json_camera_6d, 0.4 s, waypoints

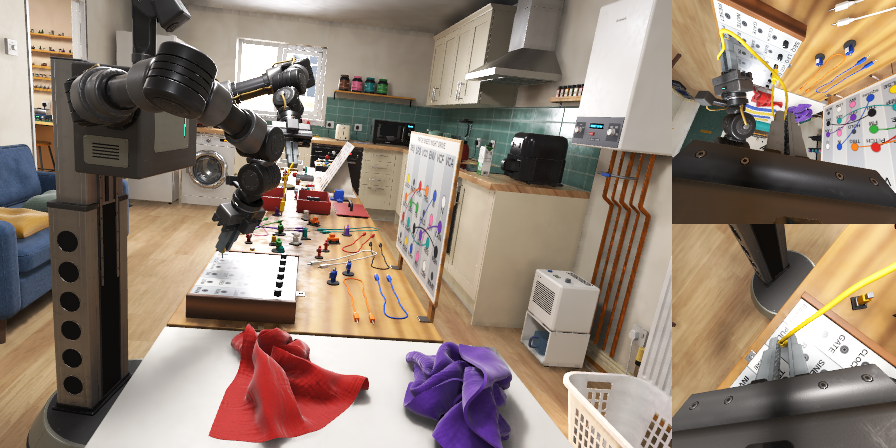R -268 51 1096, -49 73 48, 58 -13 80, 12. L -114 -161 1197, 11 86 -50, 97 3 26, 3. Base. Camera 1215, 10 -97 -23
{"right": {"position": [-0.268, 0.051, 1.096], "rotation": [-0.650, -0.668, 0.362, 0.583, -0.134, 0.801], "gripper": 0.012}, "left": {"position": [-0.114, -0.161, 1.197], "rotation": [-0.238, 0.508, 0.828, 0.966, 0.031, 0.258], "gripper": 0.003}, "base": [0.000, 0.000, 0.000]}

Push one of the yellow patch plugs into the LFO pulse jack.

{"right": {"position": [-0.270, 0.064, 1.100], "rotation": [-0.650, -0.668, 0.362, 0.583, -0.134, 0.801], "gripper": 0.000}, "left": {"position": [-0.113, -0.161, 1.197], "rotation": [-0.238, 0.508, 0.828, 0.965, 0.031, 0.259], "gripper": 0.000}, "base": [0.000, 0.000, 0.000]}
